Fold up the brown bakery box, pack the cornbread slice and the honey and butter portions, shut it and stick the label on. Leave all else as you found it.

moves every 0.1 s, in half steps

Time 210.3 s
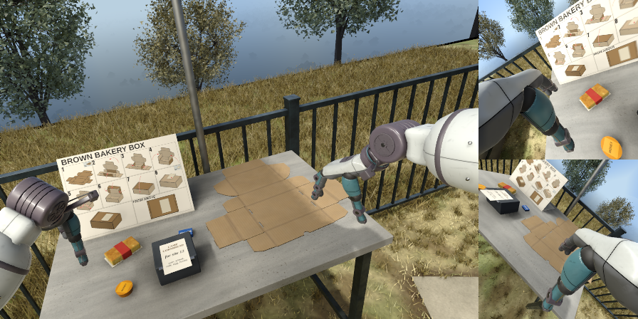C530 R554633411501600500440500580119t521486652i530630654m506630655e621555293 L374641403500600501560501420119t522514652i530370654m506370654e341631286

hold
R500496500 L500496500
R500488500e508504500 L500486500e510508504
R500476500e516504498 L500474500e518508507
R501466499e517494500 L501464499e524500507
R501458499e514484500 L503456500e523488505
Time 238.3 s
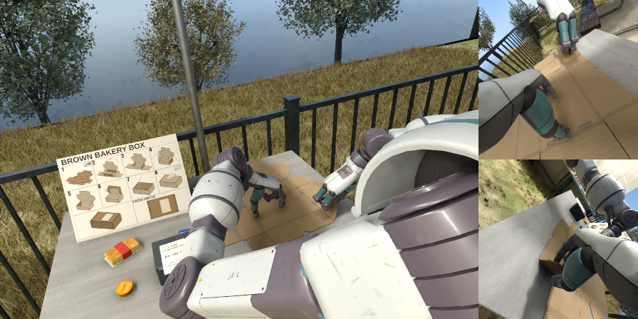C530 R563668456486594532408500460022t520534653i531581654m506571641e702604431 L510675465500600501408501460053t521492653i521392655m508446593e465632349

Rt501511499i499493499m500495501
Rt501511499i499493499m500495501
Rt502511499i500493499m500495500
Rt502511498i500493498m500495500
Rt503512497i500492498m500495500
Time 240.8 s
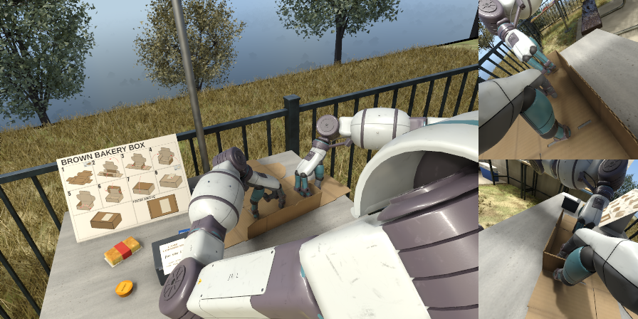C530 R552672476508598481408499460000t519547653i530565650m507565647e665608446 L510675465500600501409501459054t523493653i521391655m508446593e464632349

hold
Lt499498500
R501508499503498500500t503482500i492528504m501484463e507494501 Lt499498500i503503500
R503492500507492504500t503489498i494516502m502489446
R506478500514490508500t504503495i496503499 Li502504501
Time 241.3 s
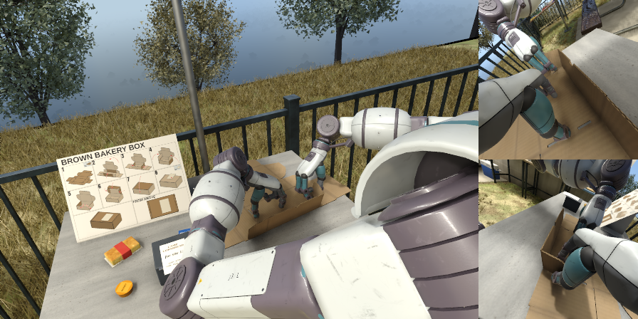C530 R552672475508598483409500459008t521538653i528576653m507556630e667606446 L510675465500600501409500459054t522493654i522391654m508446593e464632349

R510468493520494511500i500487495 Lt498497500i502504501
R511476486517498508500i501490496m500500494
Rt501503498i500497498m500499496
R501484499503498503500t501499500i500501500m500499496
R500460500501500501500m500500496
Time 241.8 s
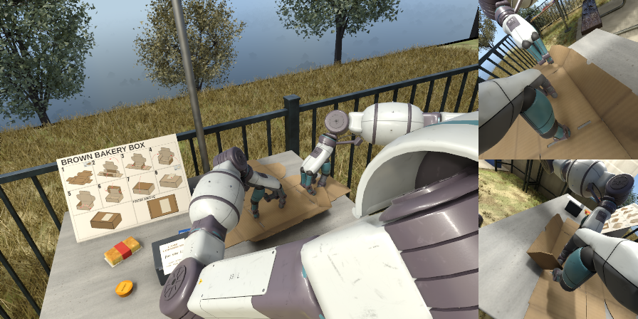C530 R554666474502600495411500455000t524547648i525570649m509553590e674604445 L510675465500600501409501459054t522493653i522391655m508446593e465632349

R503432497504500501500t500499500i500501500m500500496 L500506497i501504501
R504424496504500501500m500500496e520464508 L500478497
R509442517500500506500t497467504i496531502m500501505e516472504 L480464512i501505500
R513472555497500514500t498470499i497527496e506492500 L447468537500498500500t500501500i499500500
R515506585493500518500t500480490i499518489e491514497 L421492555499496501500t501502500i499497500
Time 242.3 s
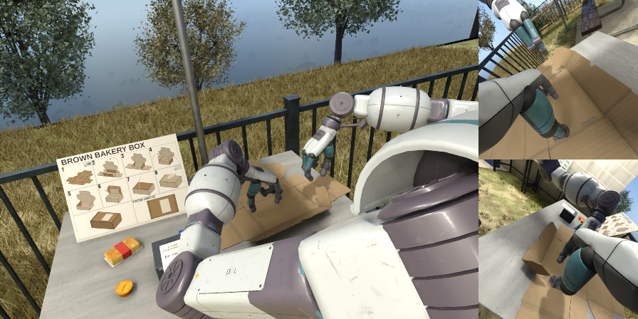C530 R555651476499600498411498455018t523532651i524586651m509554589e678598446 L507669466500600501409500460049t520490654i523396655m508446593e463628351

R508526597492500517500t502500482i502499485e473524502 L414504562499496501500i499496500
R495532596496500513500t502506486i502493490e452520509 L412498565500496500500
R485538589i501497496e435514512 L410498560500494500500
R477546581501500501500t500503498i500501500e424512515 L430508546
R473548580t500511497i501493497m500500498e414508517 L465528524
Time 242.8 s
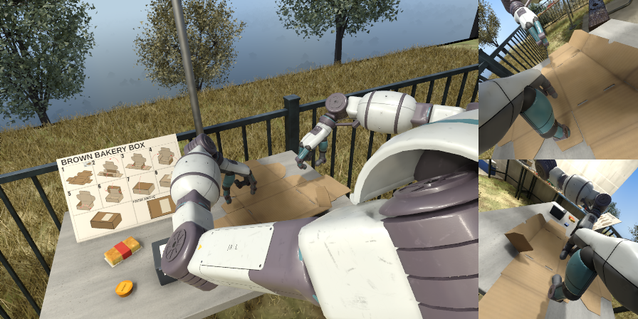C530 R554658501487599493412485455027t525526633i525590636m509555593e665602448 L484669482501600499410501456053t521492654i522392655m508446593e465620364

R474552578t500498500i500498500m500500501e407506515 L492548506
R474550581t500499500i500499500m500500501e397498514 L503554500
R480540564t500497501e412494509 L501542499501498501500
R488524533
L499534496i499499500
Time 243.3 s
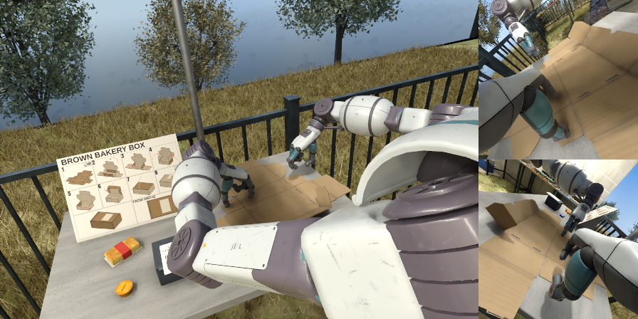C530 R549667516487599493412485455024t524527633i525589635m509555593e644602451 L483675484501600501411501455053t521493653i522393655m508446593e467621365

hold
hold
Lt502500500i499498499
hold
R496504507 L499534499t503499500
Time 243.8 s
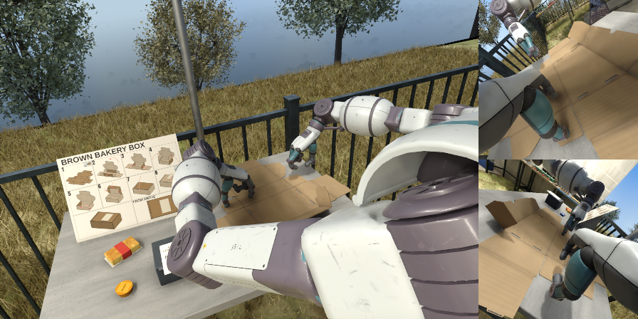C530 R549668516487599494412486455023t524528633i525589635m509555593e644603451 L483675483500600501411501455053t520493653i521392654m508446593e467621365

hold
R494504506
Li499498501
Lt503499501
R499508504 Lt504499501
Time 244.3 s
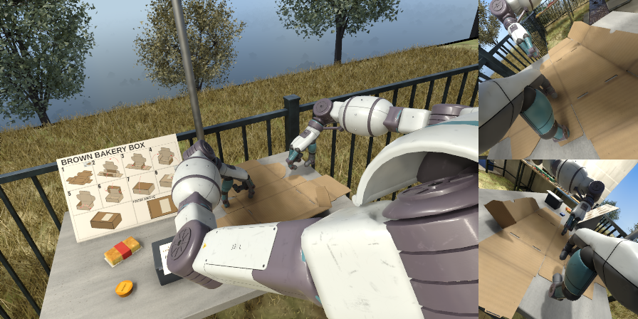C530 R548668517487599494412486455023t524528633i525589635m509555593e643603451 L483675483500600501410501456053t520493653i521392654m508446593e467621365

R500532506
R500558506499502499500
R499570504
R496558504
R490534502 Lt504499500
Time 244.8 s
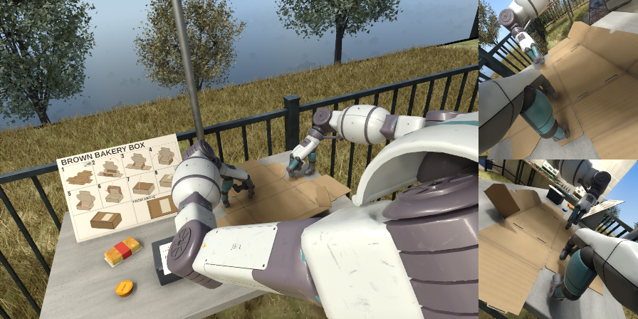C530 R549679517488599493411486456023t524528633i525589635m509555593e639607449 L483675483501600501410501456053t521492653i521392655m508446593e467621365

R483514497 Lt505499500
R479506493500500500500
R479506493 Li499497500
R486506497t500499500
hold
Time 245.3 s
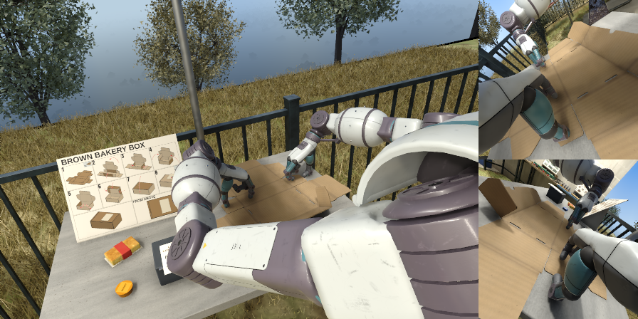C530 R546680515488599494411486456025t524527633i525589635m509555593e637608448 L483675483501600501410501456053t521493653i521392655m508446593e467621365

hold
Lt505499501
R493506501t499502500
R492502500 Lt506499501
R489494500
R487490499e504490504 Li499496499
R487484499t500504499
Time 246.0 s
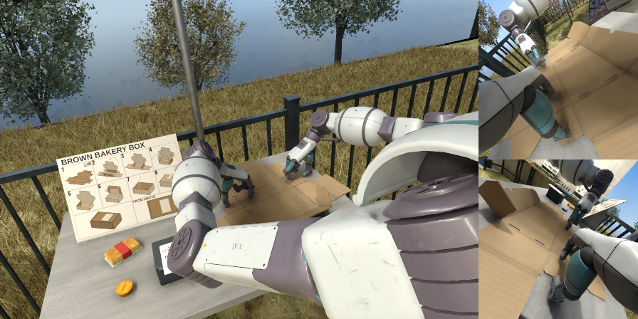C530 R545679515488599494411486456027t524525635i525589635m509555593e638607449 L483675484500600501410501456053t521493653i522393655m508446593e467621365

R486476497497500503500t500505498
R482468496496498507500
R476464493494498511500t500506497 Lt505498500
R470466490493500513500t500507497 Li498495500
R466472486493500510500t500507497
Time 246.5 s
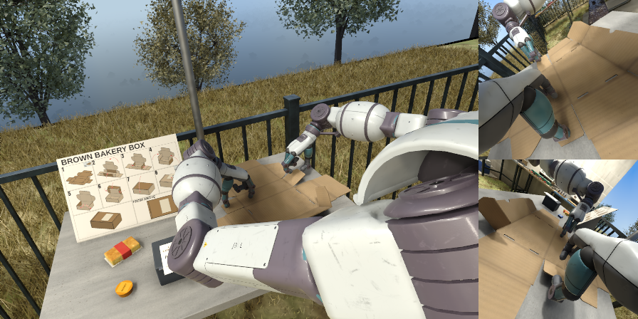C530 R543670514482598491412480456026t524525633i525589635m509555593e641606449 L483675483500600501410500456053t521493653i521393654m508446593e467621365

R467480488494500509500t500507498
R492490500494498509500
R523502517493498510500
R541524526494500509500 Li499496500
R541546526t500498502
